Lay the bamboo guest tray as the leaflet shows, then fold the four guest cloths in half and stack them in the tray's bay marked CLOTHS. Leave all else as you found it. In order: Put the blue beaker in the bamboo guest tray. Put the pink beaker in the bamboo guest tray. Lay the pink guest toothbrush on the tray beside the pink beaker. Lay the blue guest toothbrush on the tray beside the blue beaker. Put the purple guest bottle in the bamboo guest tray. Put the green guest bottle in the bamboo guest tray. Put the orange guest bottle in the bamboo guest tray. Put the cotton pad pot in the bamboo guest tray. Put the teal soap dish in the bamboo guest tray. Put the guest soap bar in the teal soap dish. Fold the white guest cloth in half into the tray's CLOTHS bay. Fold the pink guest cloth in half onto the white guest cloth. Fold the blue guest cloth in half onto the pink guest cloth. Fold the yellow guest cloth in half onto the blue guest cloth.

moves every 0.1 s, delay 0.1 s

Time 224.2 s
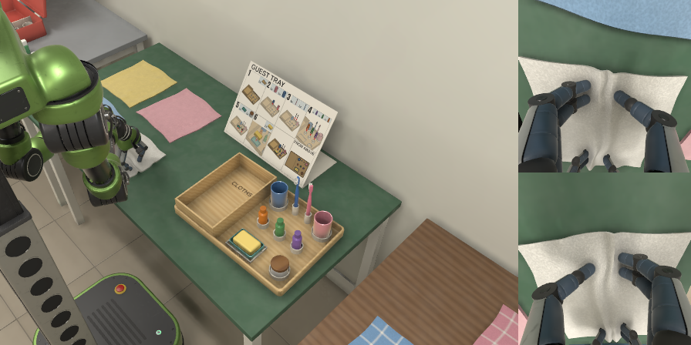C546 R385823576500600499428499430026t500481642i512524645m488525645e394752482 L355823607500600500572500570027t500519642i512476645m488475645e322758511

R501502499t500498502i500498501 L501502499t500502502
Rt500497502i500499501m500499501 Lt500502502i500501501m500502501
R501503499t500497502 Lt500503502
Rt500497502i500500501m500500501 L501502500t500503501i500500501m500501501
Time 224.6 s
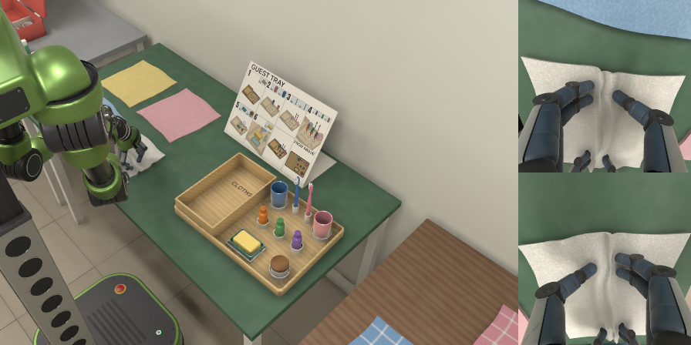C546 R385823576500600500428500431026t500480643i512522645m488523645e394752482 L355823607500600500572500570026t500520644i512477645m488477646e322758511

Rt500494502i500503501m500503501 L501502500t500506501i500497501m500498501
Rt500491502i500506501m500506501 Lt500509501i500494501m500495501
R501502500t500490501i500507501m500507501 Lt500509502i500493501m500494501
Rt500489501i500508501m500507501 Lt500508501i500493501m500494501
